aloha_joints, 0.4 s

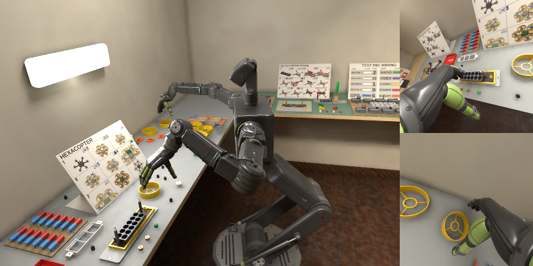R joints 98 62 -97 50 77 -59 27, 580 -623 919, 1 0 -100, 81 -58 0, 96, tips 15 -17 121, 21 111 121, 4 112 122, -12 112 119, -28 107 100. L joints 102 86 -76 123 -105 91 -126, 402 398 1008, 0 -1 -100, -94 -35 1, 96, tips 15 12 123, 21 -106 124, 4 -106 125, -13 -107 122, -28 -104 102. Torso joints 320. Base. Camera 135 1319 1590, 10 -91 -39, -99 -7 -8
[1.782, 1.507, -1.319, 2.141, -1.837, 1.584, -2.206, 1.00, 0.015, 0.012, 0.123, 0.021, -0.106, 0.124, 0.004, -0.106, 0.125, -0.013, -0.107, 0.122, -0.028, -0.104, 0.102, 1.718, 1.091, -1.698, 0.875, 1.345, -1.024, 0.479, 1.00, 0.015, -0.017, 0.121, 0.021, 0.111, 0.121, 0.004, 0.112, 0.122, -0.012, 0.112, 0.119, -0.028, 0.107, 0.100, 0.320, 0.000, 0.000, 0.000]

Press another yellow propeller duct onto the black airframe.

[1.782, 1.507, -1.319, 2.141, -1.836, 1.583, -2.206, 1.00, 0.015, 0.012, 0.123, 0.021, -0.106, 0.124, 0.004, -0.106, 0.125, -0.013, -0.107, 0.122, -0.028, -0.104, 0.102, 1.659, 1.061, -1.705, 0.839, 1.316, -0.977, 0.563, 1.00, 0.015, -0.017, 0.120, 0.021, 0.111, 0.121, 0.004, 0.112, 0.122, -0.012, 0.112, 0.119, -0.028, 0.110, 0.098, 0.320, 0.000, 0.000, 0.000]
